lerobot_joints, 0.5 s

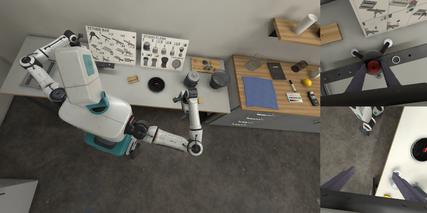R joints 119 90 -100 118 -81 107 -86, 329 -430 253, 0 0 -100, 90 43 0, 128. L joints 83 71 -83 89 88 -91 -151, 461 451 146, 0 0 -100, 18 -98 0, 49. Torso joints 391. Base. Camera -97 -305 1218, 37 2 -93, 35 -93 12
{"right_j1.pos": 119.1, "right_j2.pos": 90.1, "right_j3.pos": -99.9, "right_j4.pos": 117.7, "right_j5.pos": -80.9, "right_j6.pos": 106.9, "right_j7.pos": -86.4, "right_grip.pos": 100, "left_j1.pos": 82.8, "left_j2.pos": 70.6, "left_j3.pos": -82.6, "left_j4.pos": 89.4, "left_j5.pos": 87.5, "left_j6.pos": -90.7, "left_j7.pos": -150.9, "left_grip.pos": 39, "t1.pos": 390.9, "forward.pos": 0.0, "left.pos": 0.0, "turn_left.pos": 0.0}

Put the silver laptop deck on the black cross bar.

{"right_j1.pos": 119.1, "right_j2.pos": 90.1, "right_j3.pos": -99.9, "right_j4.pos": 117.7, "right_j5.pos": -80.9, "right_j6.pos": 106.9, "right_j7.pos": -86.4, "right_grip.pos": 100, "left_j1.pos": 84.2, "left_j2.pos": 71.0, "left_j3.pos": -81.6, "left_j4.pos": 89.6, "left_j5.pos": 88.0, "left_j6.pos": -93.1, "left_j7.pos": -150.8, "left_grip.pos": 39, "t1.pos": 390.9, "forward.pos": -0.1, "left.pos": 0.0, "turn_left.pos": 0.0}
